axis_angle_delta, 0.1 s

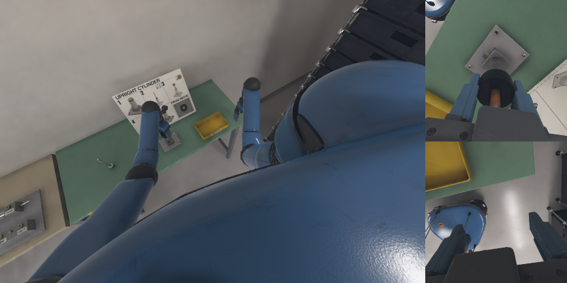R 448 -455 1028, 0 0 -100, 0 -100 0, 94. L 595 -9 986, 0 0 -100, 85 52 0, 48. Base. Camera 84 -32 1750, 38 -22 -90, -51 -86 0

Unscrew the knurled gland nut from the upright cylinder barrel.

right position: 0.0 0.0 0.0
left position: 0.0 0.0 0.1; rotation: 0.00 0.00 1.00 20.8; gripper: 6.3
base: 0.0 0.0 0.0
